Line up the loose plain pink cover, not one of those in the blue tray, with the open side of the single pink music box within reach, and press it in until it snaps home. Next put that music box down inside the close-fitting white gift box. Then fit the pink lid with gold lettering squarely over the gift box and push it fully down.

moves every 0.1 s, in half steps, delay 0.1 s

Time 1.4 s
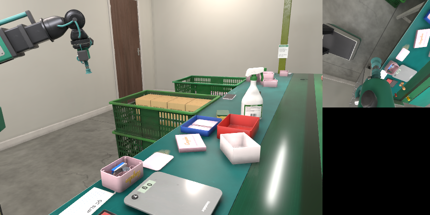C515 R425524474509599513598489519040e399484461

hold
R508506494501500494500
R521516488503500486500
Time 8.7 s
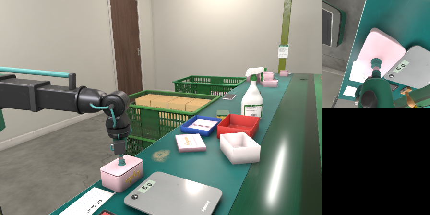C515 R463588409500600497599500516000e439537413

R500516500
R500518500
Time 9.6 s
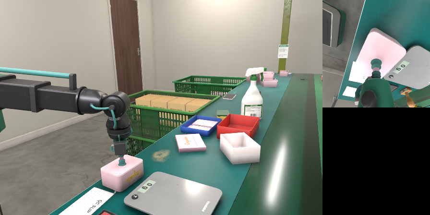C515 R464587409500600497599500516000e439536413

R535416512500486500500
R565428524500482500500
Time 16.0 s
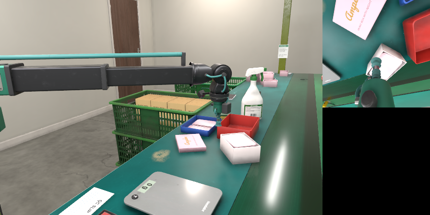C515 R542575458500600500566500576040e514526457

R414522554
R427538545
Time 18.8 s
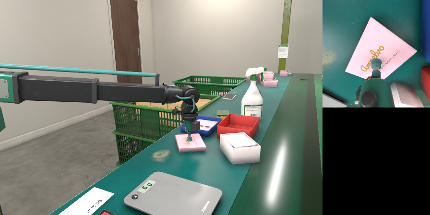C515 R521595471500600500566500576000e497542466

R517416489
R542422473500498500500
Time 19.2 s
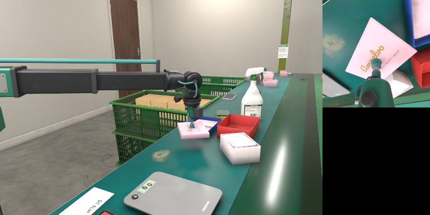C515 R525581468500600500565500576000e501531464

R590480443500498500500
R591494442500496500500
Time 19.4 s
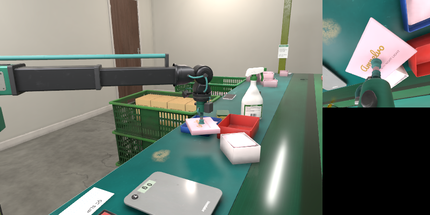C515 R535576462500600500564500577000e510527459

R591500442
R588506445499498498500
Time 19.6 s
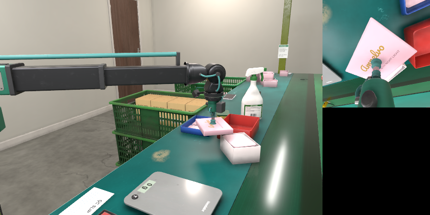C515 R547575455499600500563500578000e525526451

R579510449499498498500
R556516464
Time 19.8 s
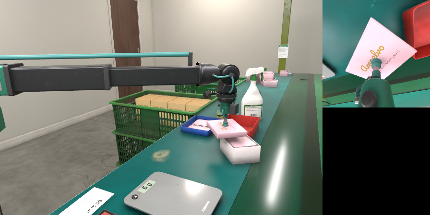C515 R556576449500600500562500578000e533527446

R535518476
R515512490
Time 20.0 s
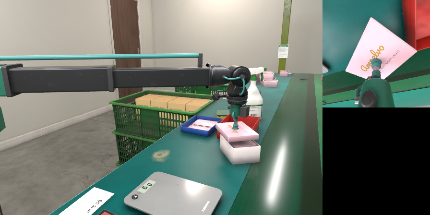C515 R561577446500600500562500578000e536528445

hold
hold
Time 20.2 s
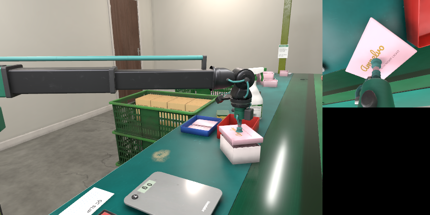C515 R563579445500600500562500578000e538529443

hold
R501506502498498501500
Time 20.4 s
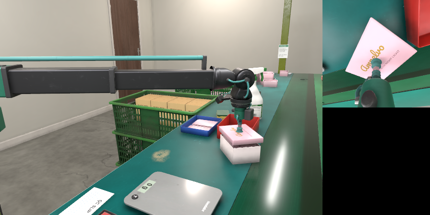C515 R563579445500600500562500578000e538529444

R501514502499498503500
R500518500
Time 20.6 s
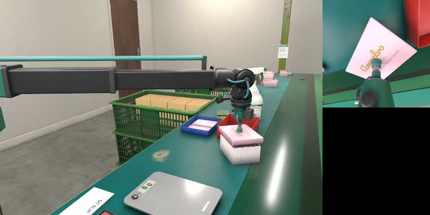C515 R563579445500600499562501579000e538530444

R499518498
R500518500
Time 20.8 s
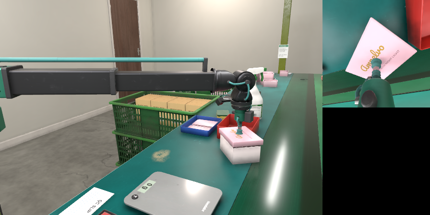C515 R563581445499600499561501579000e539531444

R500518500
R500518500
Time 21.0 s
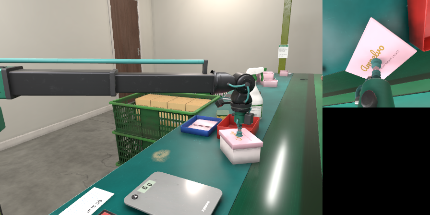C515 R563583445499600499561501579000e539533444

R500518500
R500518500
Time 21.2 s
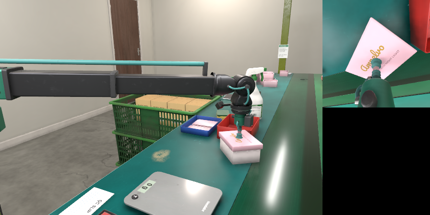C515 R563585445499600499561501579000e539536444

R500516500
hold
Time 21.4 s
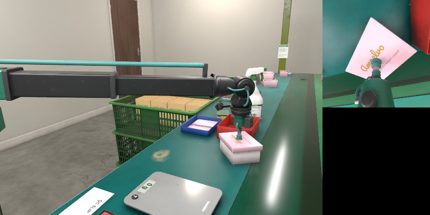C515 R563586445499600499561501579000e539536444

hold
hold
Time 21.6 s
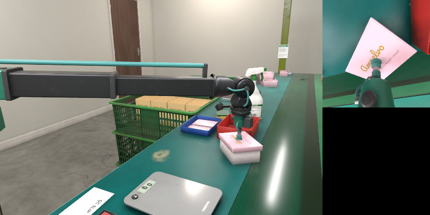C515 R563586445499600499561501579000e539536444

R500514500
hold
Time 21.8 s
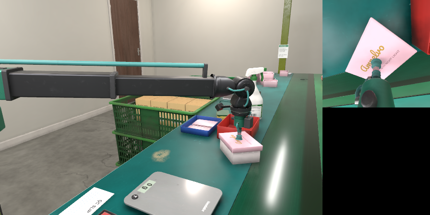C515 R563586445499600499561501579000e539536444

hold
hold
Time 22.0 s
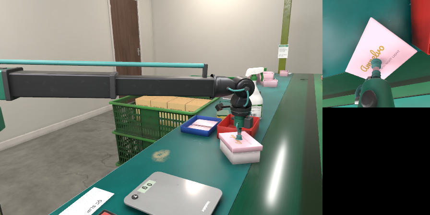C515 R563586445499600499561501579000e539536444

hold
R500512500498500501530
